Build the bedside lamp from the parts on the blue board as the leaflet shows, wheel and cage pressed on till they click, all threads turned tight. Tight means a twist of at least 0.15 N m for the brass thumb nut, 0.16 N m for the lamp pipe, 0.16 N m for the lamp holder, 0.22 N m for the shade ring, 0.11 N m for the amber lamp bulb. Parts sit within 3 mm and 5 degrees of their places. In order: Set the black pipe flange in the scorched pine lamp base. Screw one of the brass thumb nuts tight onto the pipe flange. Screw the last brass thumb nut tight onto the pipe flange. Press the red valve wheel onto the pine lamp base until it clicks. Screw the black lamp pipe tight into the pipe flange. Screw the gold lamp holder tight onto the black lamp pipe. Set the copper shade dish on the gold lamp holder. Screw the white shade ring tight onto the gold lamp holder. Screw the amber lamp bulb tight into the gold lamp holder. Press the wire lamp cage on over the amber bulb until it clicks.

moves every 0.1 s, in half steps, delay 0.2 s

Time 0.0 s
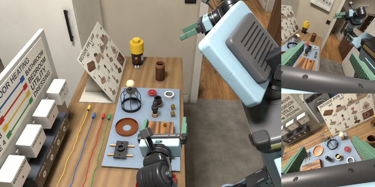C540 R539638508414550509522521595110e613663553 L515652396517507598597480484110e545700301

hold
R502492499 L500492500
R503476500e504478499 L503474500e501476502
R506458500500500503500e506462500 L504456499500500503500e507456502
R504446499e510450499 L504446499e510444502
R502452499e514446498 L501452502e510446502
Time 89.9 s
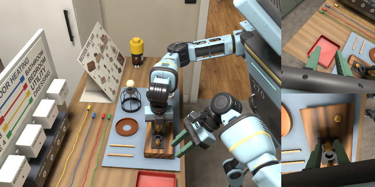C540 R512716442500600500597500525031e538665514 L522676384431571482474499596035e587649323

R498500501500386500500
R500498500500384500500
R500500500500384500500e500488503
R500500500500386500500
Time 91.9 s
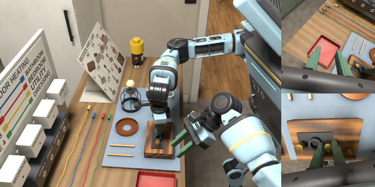C540 R512716442500600499499501600019e537661515 L522676384431571482474499596035e587649323

R500502500500608500500
R500502500500608500500
R500502500500608500500
R500502500500608500500e502506496
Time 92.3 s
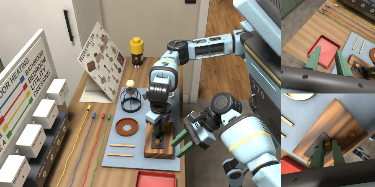C540 R512716442500600500579500561019e538664514 L522676384431571482474499596035e587649323

R500502500500608500500
R500502500500608500500
R500502500500610500500
R500502500500610500500e500508497
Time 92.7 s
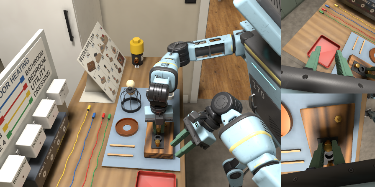C540 R512716442500600500599500484019e538666514 L522676384431571482474499596035e587649323

R500502500500608500500
R500502500502608499500
R501502502502608499500
R501502502500604500500
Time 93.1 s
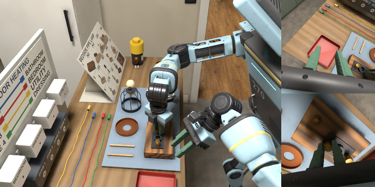C540 R512716442501600501555500416019e539668513 L522676384431571482474499596035e587649323

R501502502501584502500e502506499
R500502500501558502500
R501502502500530500500
hold
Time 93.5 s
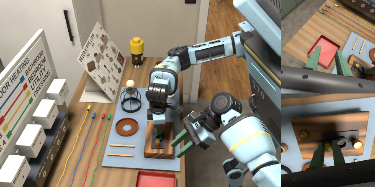C540 R512716442501600500495500400019e539670513 L522676384431571482474499596035e587649323

hold
hold
R500502500502518499500
R500502500502536499500
R500502500500538500500
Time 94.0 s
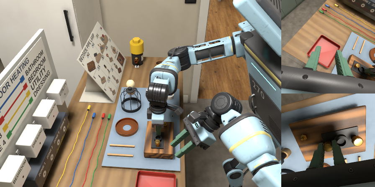C540 R512716442501600500490500401019e539671513 L522676384431571482474499596035e587649323

R500502500500530500500
R500502500500518500500
hold
hold
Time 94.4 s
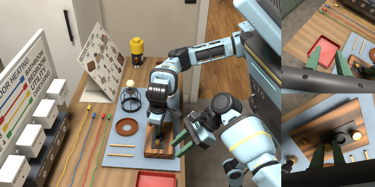C540 R512716442501600500466500406020e540672512 L522676384431571482474499596035e587649323

R500502500500502500540
R500502500500500500540
R500502500500500500540
R500500500500500500527
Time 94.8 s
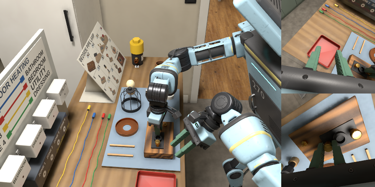C540 R512716442501600500464500407022e540672512 L522676384431571482474499596035e587649323

hold
hold
R500496500
R500478500501494502500
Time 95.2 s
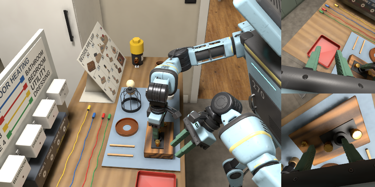C540 R512716442501600500464500407064e540672512 L522676384431571482474499596035e587649323

R500458506500482503500
R499448527501450507500
R502450554503418513500e495464559
R504462573505402515500e501466581
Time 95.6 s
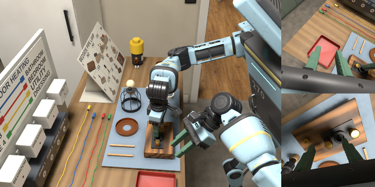C540 R512710443499600500475500403064e539668515 L522676384431571482474499596035e587649323

R505474583507398515500e511474590
R505484588513396515500e520480594
R505490588516396515500e525480594
R505496588519396516500e533484593 L500504500499498498500
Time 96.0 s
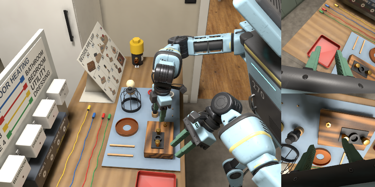C540 R513702459487599500547506412064e541662535 L522675384431570482474499596035e587649323

R503496590520398517500e541482594
R501502591526398518500
R503506590528400518500
R503506587530402516500
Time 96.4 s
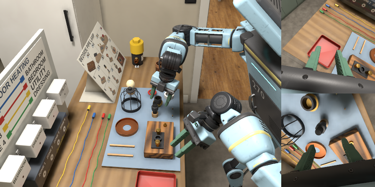C540 R514701479474597499593524472064e550658555 L522676384432571481473499596035e586649324

R502508585533404517500
R501512584536406517500
R499516582538408517500
R498520584541408517500
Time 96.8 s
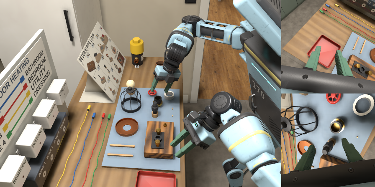C540 R515703498462593498581534548064e564656573 L522676384432571481473499596035e586649324

R497526582544410518500
R492534570544414518500
R486544557544420518500
R483544536532444512500
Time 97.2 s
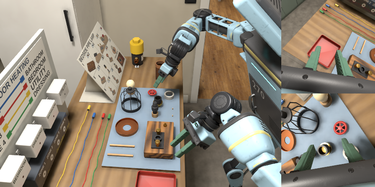C540 R514708516452588496526518595064e581655585 L522676385432571481473499596035e586649324

R485536513515474505500
R490522501
hold
hold
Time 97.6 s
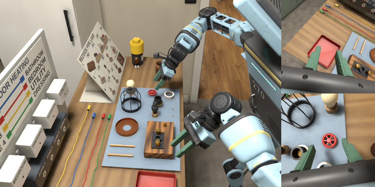C540 R511717522447585495491500600064e584656586 L522676384432571481473499596035e586649324

R494512502
R486528502e486500493
R482538500
R480538498
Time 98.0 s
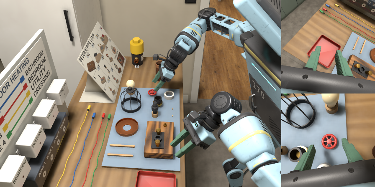C540 R510719522447585495492500600064e582656585 L522676384432571481473499596035e586649324

R486534499
R492522499
R496510501
hold
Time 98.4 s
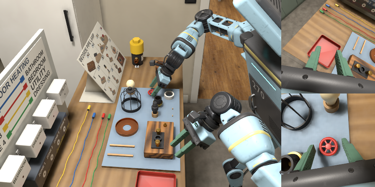C540 R506726521447585495492500600064e579658583 L522676384432571481473499596035e586649324

hold
hold
R500500497500500500471
hold
R500500497
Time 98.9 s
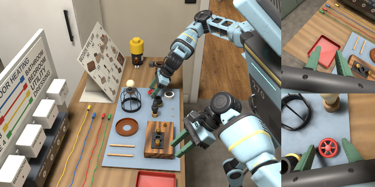C540 R506727522447585495492500600064e579659583 L522676384432571481473499596035e586649324

R502496499
R502478496
R502454487
R507432462
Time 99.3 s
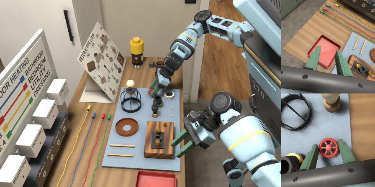C540 R506727521447585495492500600046e579659583 L522676384432571481473499596035e586649324

R511422436
R515426413
R518436401
R520450394e423492437
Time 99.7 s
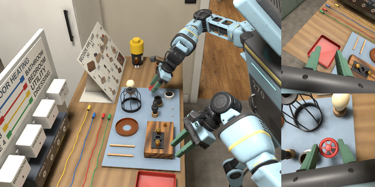C540 R508712511447585495492500600046e572656579 L522676385432571481473499596035e586649324

R523462388e418492423
R522476384e418498410
R522490381e423504400
R523506383e432510393
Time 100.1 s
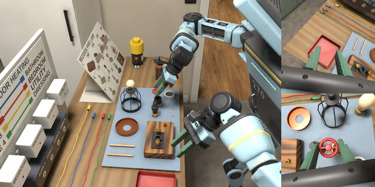C540 R513701487447585496492500600046e554655562 L522676385432571481473499596035e586649324

R522518387e443514391 L500498500
R519528405498498501500
R516532426
R509534458
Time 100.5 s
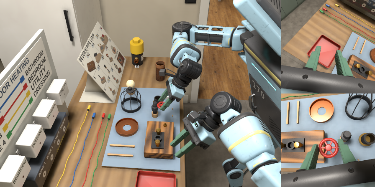C540 R517703462447585496492500600046e542658540 L522676384432571481473499596035e586649324

R504530483500500500500
R500518497
R500506500
hold
